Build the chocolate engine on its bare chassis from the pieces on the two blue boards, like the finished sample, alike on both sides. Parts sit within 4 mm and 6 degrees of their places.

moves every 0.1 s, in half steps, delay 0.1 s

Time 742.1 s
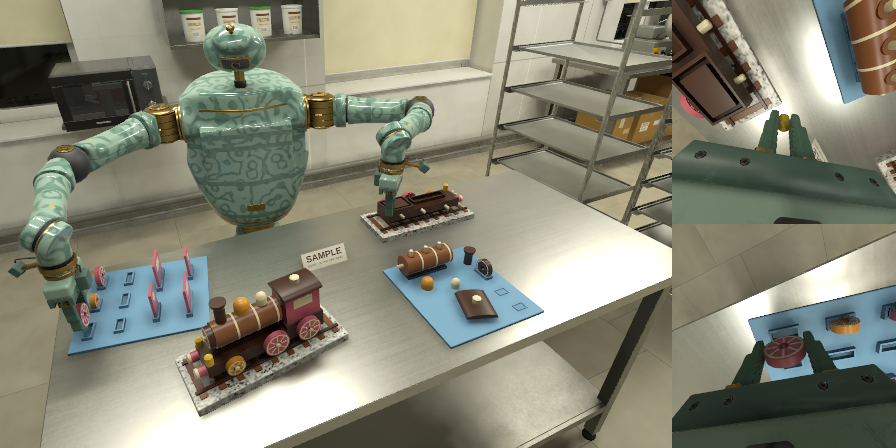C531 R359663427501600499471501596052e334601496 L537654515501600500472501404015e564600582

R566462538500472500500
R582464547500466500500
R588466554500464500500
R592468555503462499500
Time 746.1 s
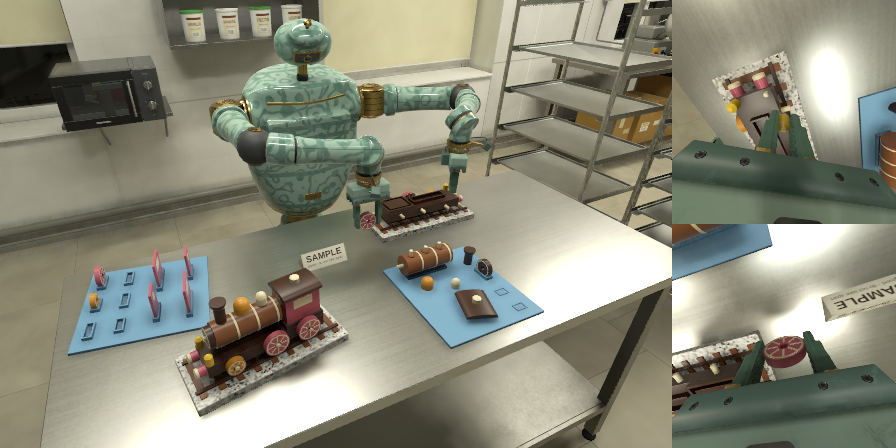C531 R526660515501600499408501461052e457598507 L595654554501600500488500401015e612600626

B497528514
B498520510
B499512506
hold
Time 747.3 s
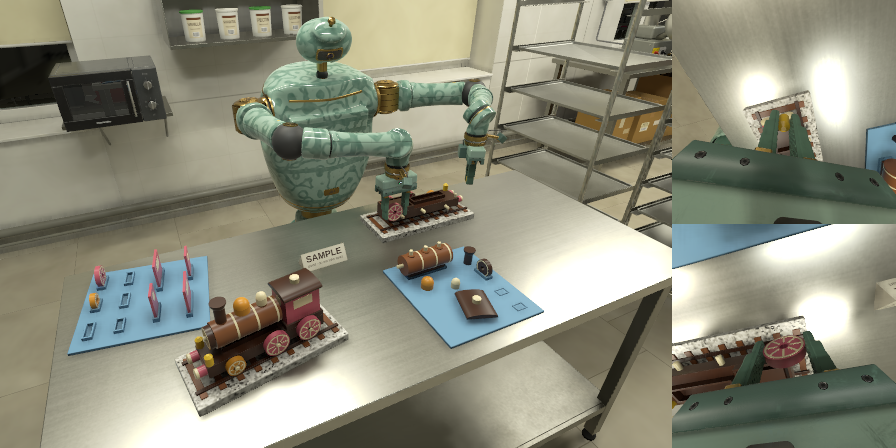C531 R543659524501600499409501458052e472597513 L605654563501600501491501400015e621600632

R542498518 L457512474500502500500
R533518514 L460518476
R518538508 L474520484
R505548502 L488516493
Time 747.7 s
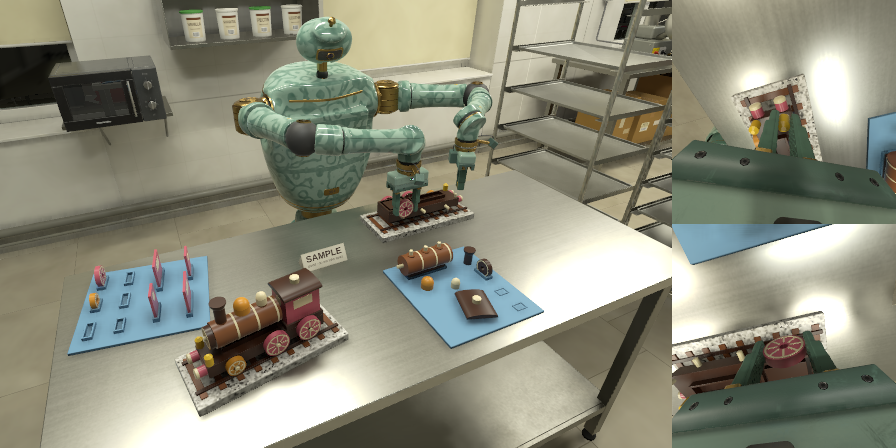C531 R551660527501600499409501458052e479599518 L597657557501600501491501400015e620601625

R499542502 L496508498
R499528502 L499502502
hold
hold
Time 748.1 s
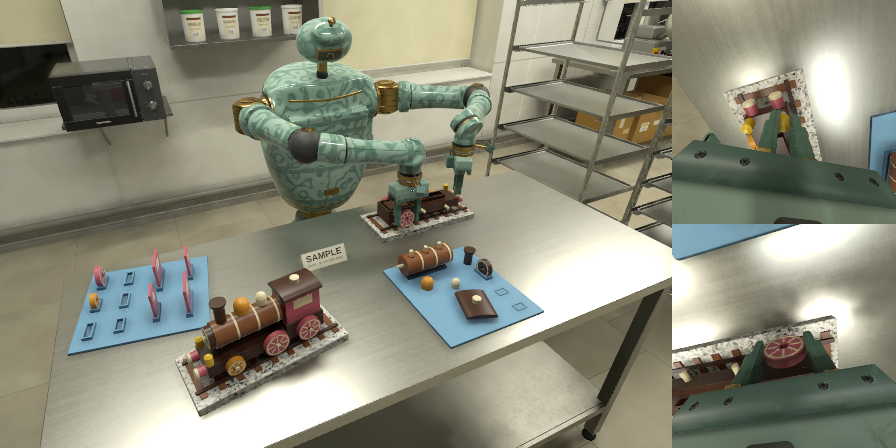C531 R551668527501600499409501459052e479603518 L596659557501600501491501400015e620602625

hold
R497500503 L498502499
R495500507 L497504501
R493498512 L497508501
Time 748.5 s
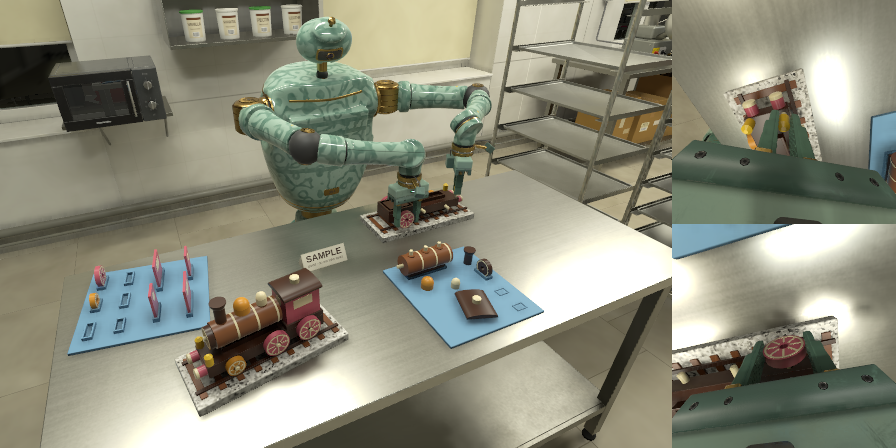C531 R551668528501600499409501459052e479603518 L596660557501600501491501400015e620602624

R493498516 L499512502
R492498518 L500514500
R493500516 L500514500
R494500513 L500510500
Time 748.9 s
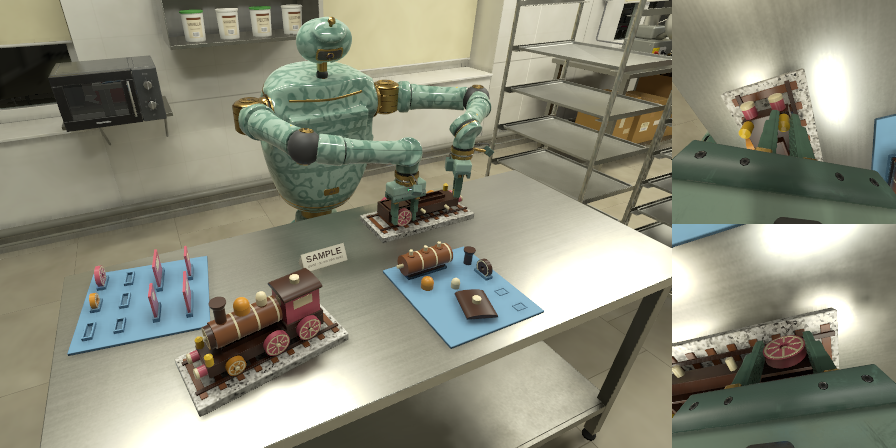C531 R549668531501600499409501459052e478603517 L596663557501600501491501400015e620603624

R496500509 L499504502
hold
hold
hold
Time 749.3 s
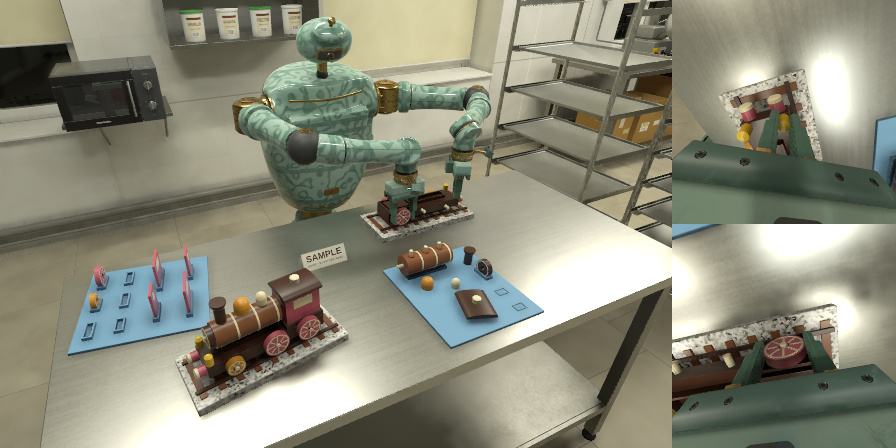C531 R549668532501600499409501459052e478603517 L596663557501600500491500400015e620603624

hold
hold
hold
hold
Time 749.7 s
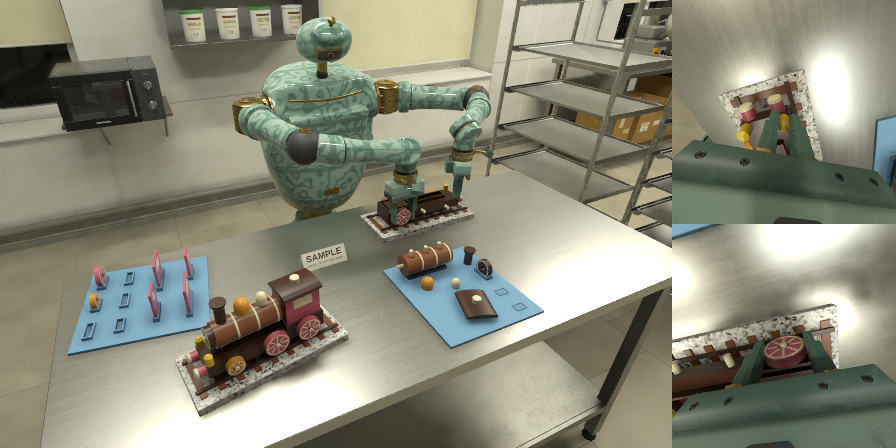C531 R549668532501600499409501459052e478603517 L596663557501600500491501400015e620604624

hold
hold
hold
hold
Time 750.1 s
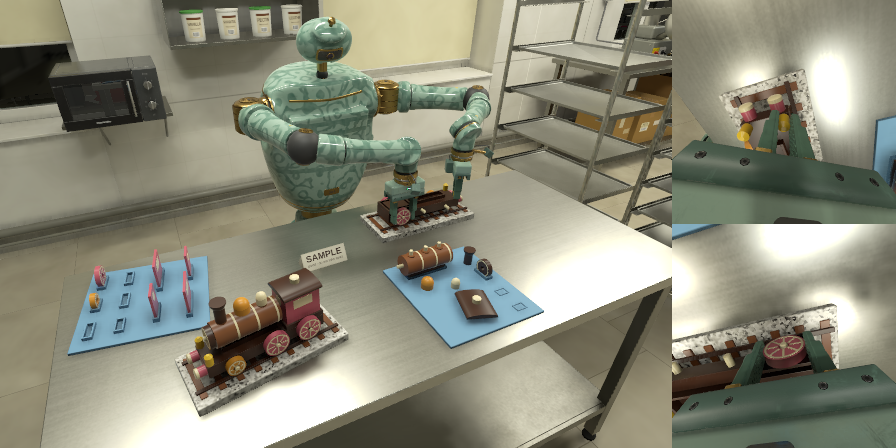C531 R549668532501600499409501459052e478603517 L596663557501600500491501400015e620604624

R498500504500500500511 L499502502500500500510
hold
hold
hold
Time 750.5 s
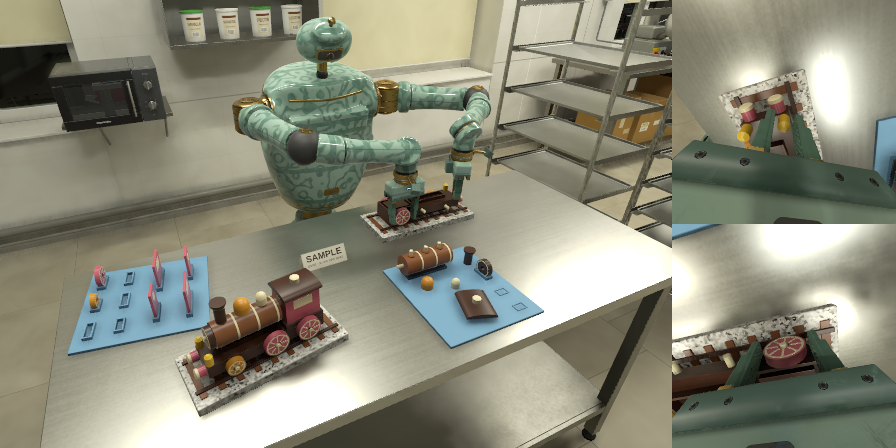C531 R549668532501600499409501459063e478603517 L596663557501600500491500400025e620604624

R498494504 L500494500
R499484502 L500484500
R499466502 L498470499
R497446501 L495456496500502500500
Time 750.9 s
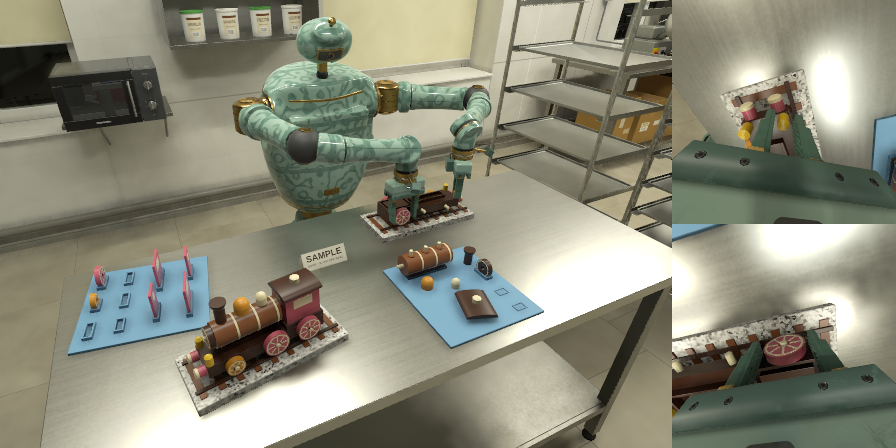C531 R549665532501600499409501459063e478601517 L596660557501600500491501400025e620602624

R491442496500506500500 L486456481500506500500
R477454488500516500500 L475470458500514500500
R456472476500528500504 L462486437500522500495
R433486464500540500500 L449492421500528500500
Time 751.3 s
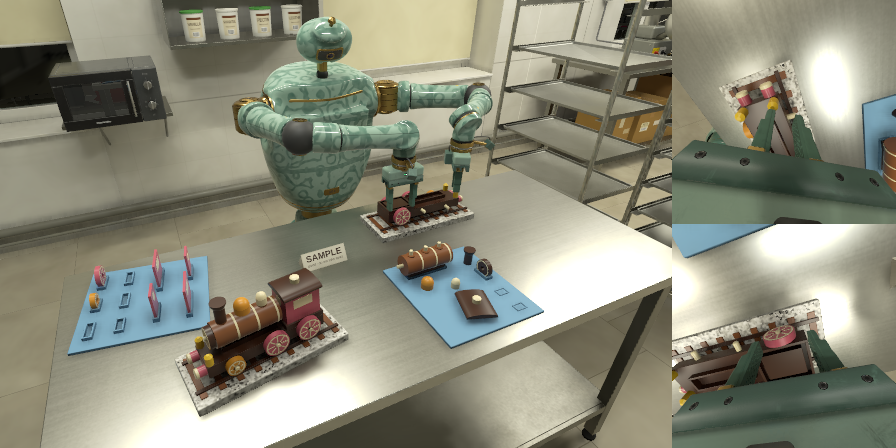C531 R544655530501600499405501469067e473595514 L591654549501600500481501402021e619600615

R416496457502550501500 L444494412500530500500
R405500452502558501500 L442494409498530499500
R403500451502560501500 L443494410498530499500
R405498452502560501500 L445494411497532501500
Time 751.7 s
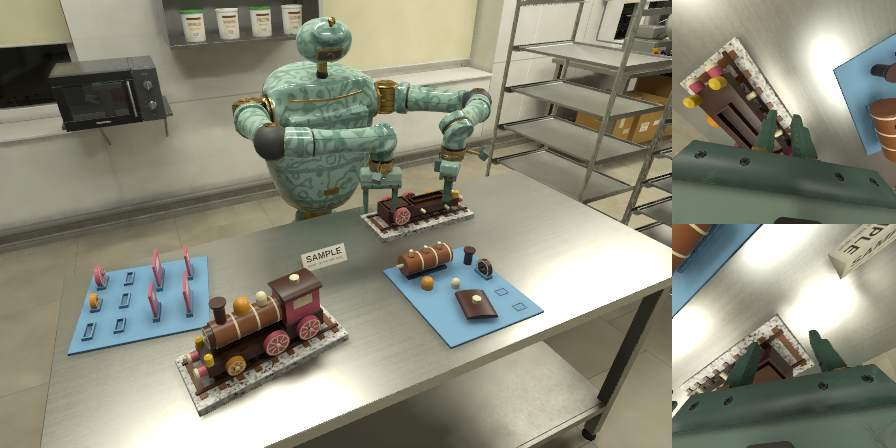C531 R525655520501600499400501509067e454596505 L579653530501600501460501408020e611599594

R403498451502562501500 L443494410497532501500
R402500449501562503500 L442496409498532499500
R407500453501556503500 L445496415498530499500
R419500460500550500500 L454496425497526501500
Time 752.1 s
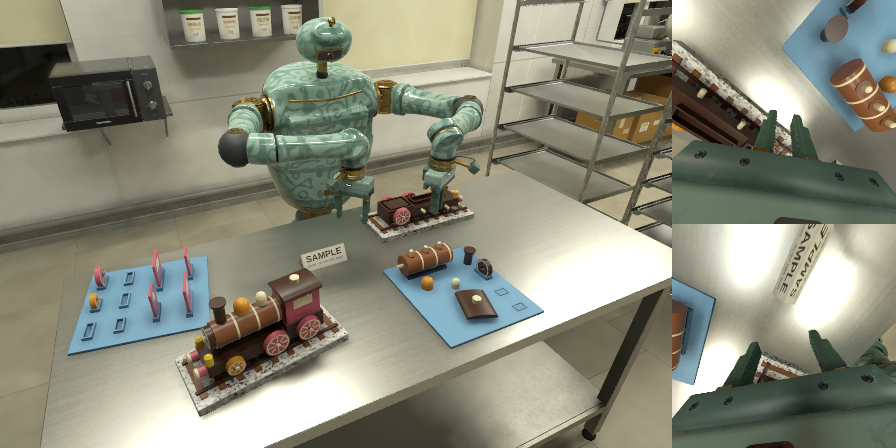C531 R505655509501600500414501551067e432598502 L567652511500600501440501420020e598600576

R437500468500538500500 L466496444497520501500
R459498480500526500500 L477498464498512499500
R476498490499514502500 L489498480498506499500
R491500496499506502500 L497498492
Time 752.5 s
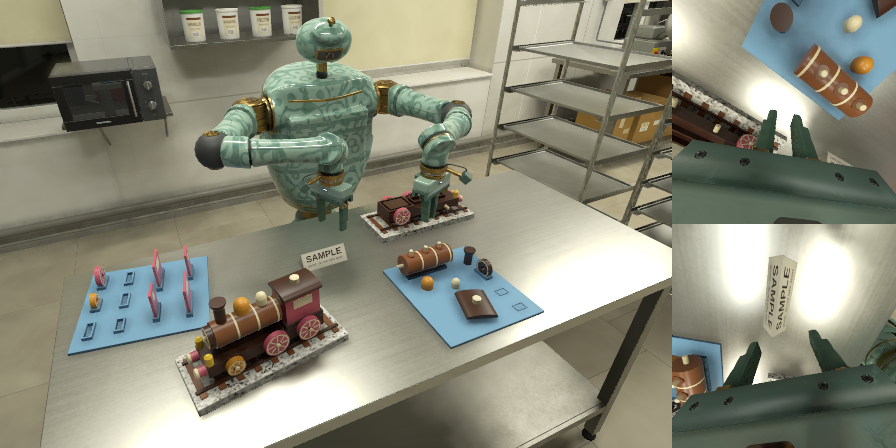C531 R495655504501600500427501568067e422599503 L561652502500600500432500427020e589601568

hold
hold
hold
hold
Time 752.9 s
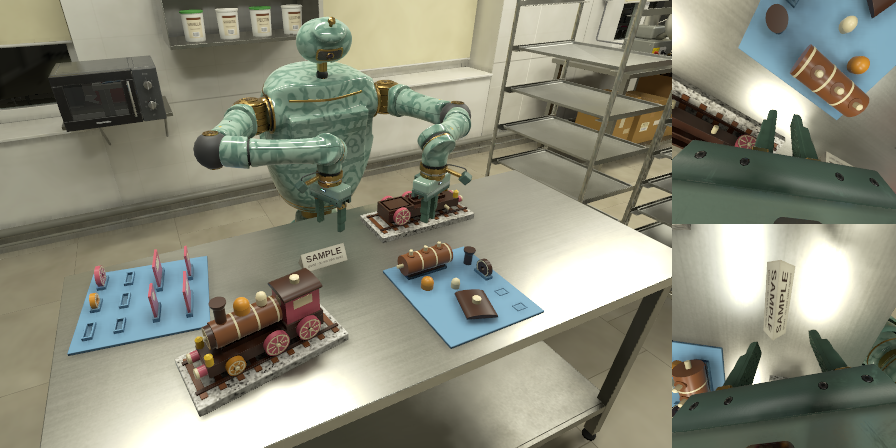C531 R495655504501600499427501568067e422599503 L562652501500600500432500427020e589601568

hold
hold
hold
hold
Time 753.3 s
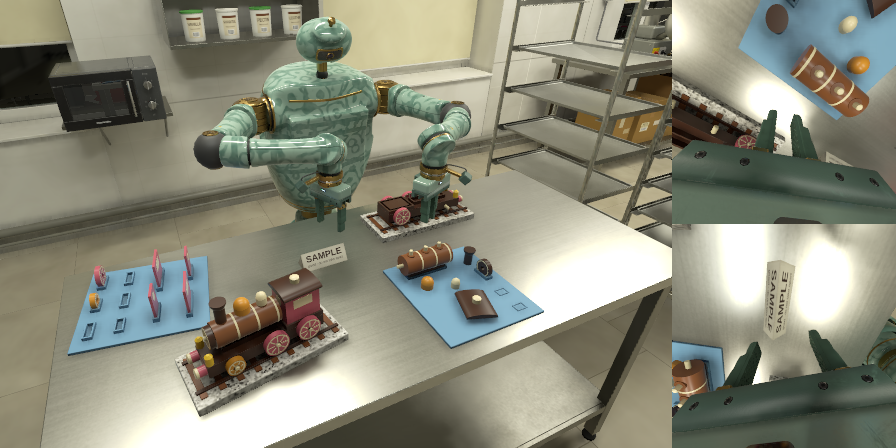C531 R495655504501600499427501568067e422599503 L562652501500600500432500427020e589601568

hold
hold
hold
hold
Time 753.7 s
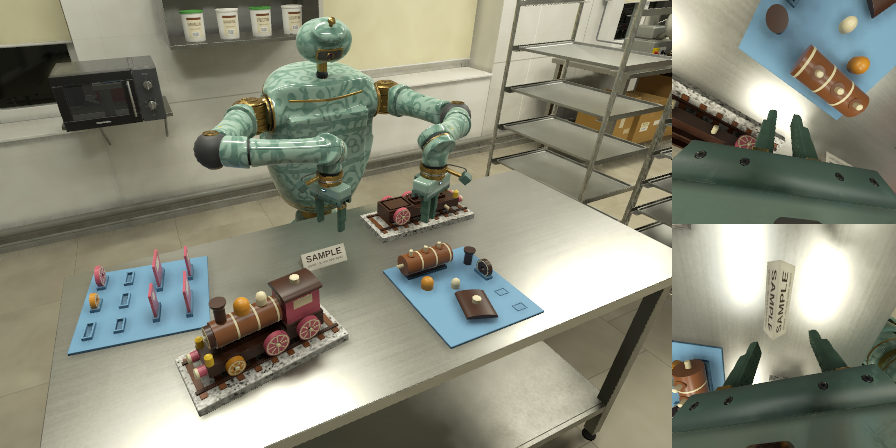C531 R495655504501600499427501568067e422599503 L562652501500600500432500427020e589601568

hold
hold
hold
hold
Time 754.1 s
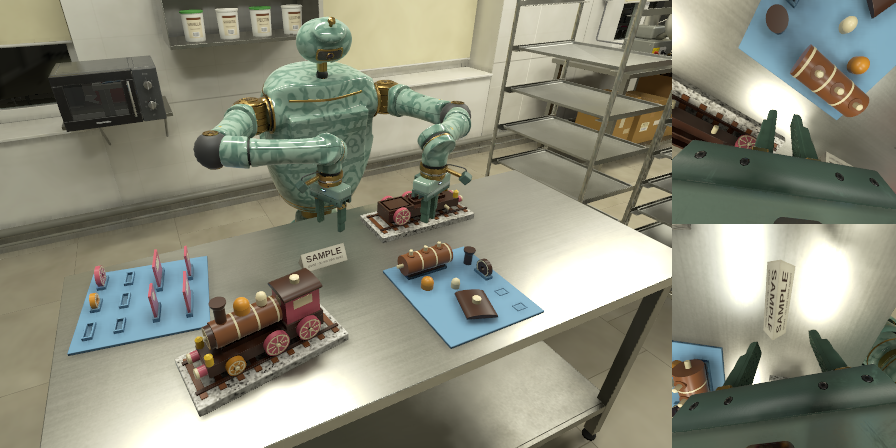C531 R495655504501600499427501568067e422599503 L562652501500600500432500427020e589601568

hold
hold
hold
hold
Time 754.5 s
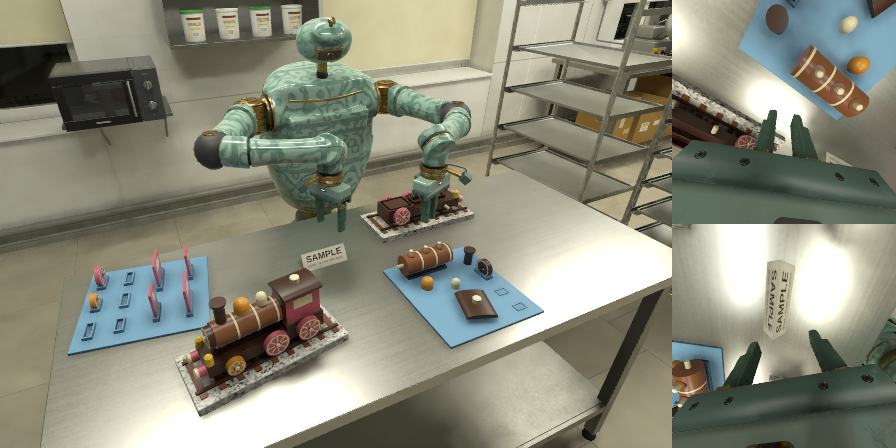C531 R495655504501600499427501568067e422599503 L562652501500600500432500427020e589601568

hold
hold
hold
hold
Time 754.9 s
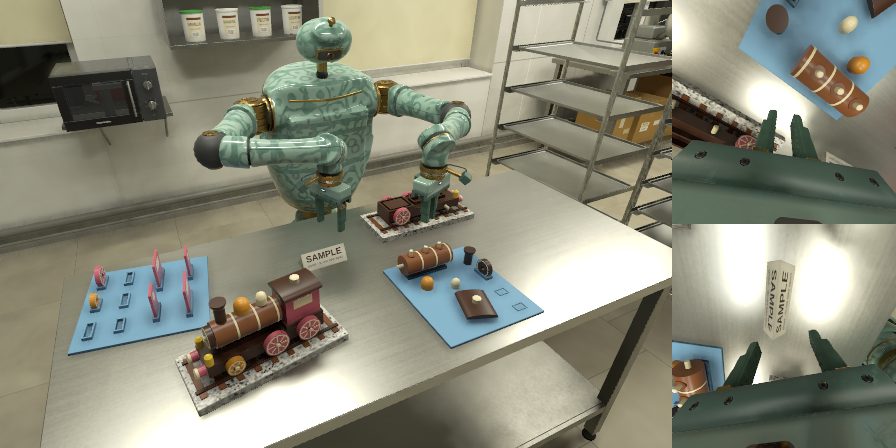C531 R495655504501600499427501568067e422599503 L562652501500600500432500427020e589601568

hold
hold
hold
hold
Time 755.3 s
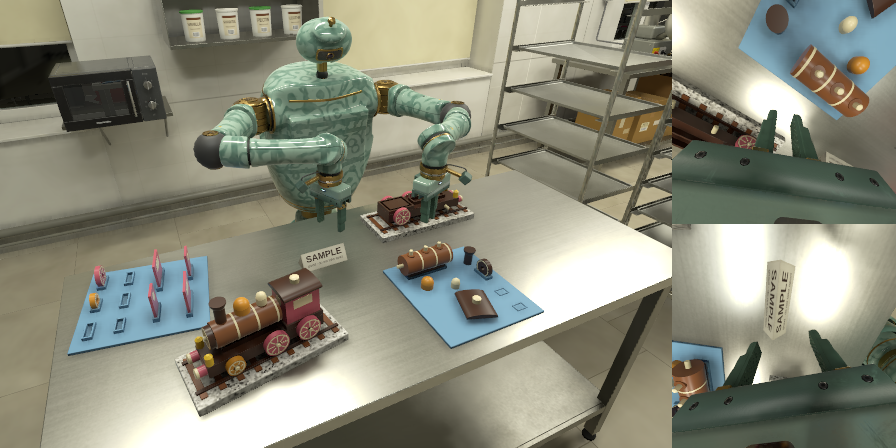C531 R495655504501600499427501568067e422599503 L562652501500600500432500427020e589601568

hold
hold
hold
hold
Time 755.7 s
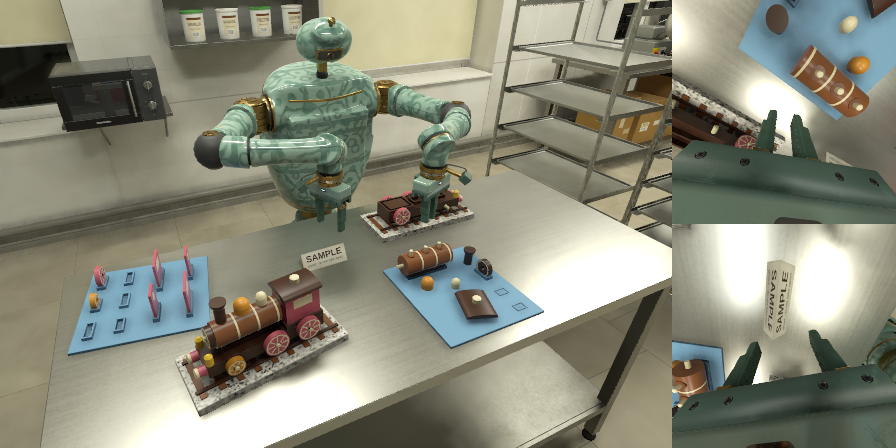C531 R495655504501600499427501568067e422599503 L562652501500600500432500427020e589601568

hold
hold
hold
hold
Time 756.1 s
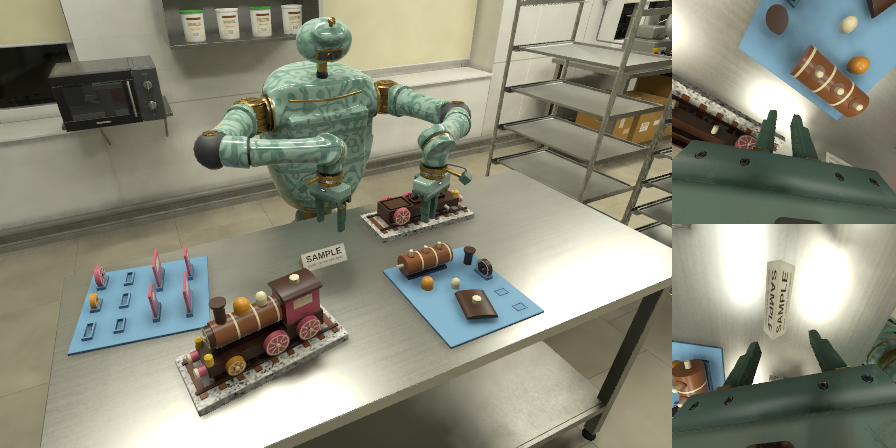C531 R495655504501600499427501568067e422599503 L562652501500600500432500427020e589601568

hold
hold
hold
hold
